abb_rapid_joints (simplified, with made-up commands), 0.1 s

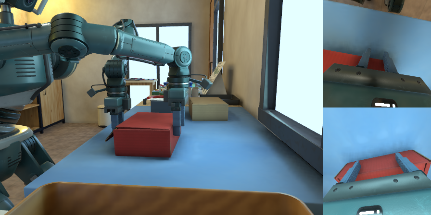R joints 99 -5 -118 40 -63 78 41, 592 0 61, 1 0 -100, 0 -100 0, 100. L joints 113 16 -123 111 -76 60 84, 376 47 27, -1 2 -100, 0 100 2, 36. Torso joints 345. Base. Camera 681 -736 250, -19 97 -17, 98 19 -1
T_ROB_R: MoveAbsJ [98.6,-5.5,-117.6,40.4,-62.6,78.3,41.3], v10, fine, tool0;
T_ROB_R: g_MoveTo 100.2;
T_ROB_L: MoveAbsJ [112.8,16.0,-123.4,110.7,-75.7,59.5,83.7], v10, fine, tool0;
T_ROB_L: g_MoveTo 36.3;
Set_torso [345.4];
Set_base [0.0,0.0,0.0];

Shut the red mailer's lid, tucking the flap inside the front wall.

T_ROB_R: MoveAbsJ [98.6,-5.5,-117.5,40.6,-62.4,78.7,40.9], v20, fine, tool0;
T_ROB_R: g_MoveTo 100.1;
T_ROB_L: MoveAbsJ [115.8,17.5,-120.7,110.7,-72.2,62.8,81.9], v200, fine, tool0;
Set_base [-0.1,0.1,0.0];
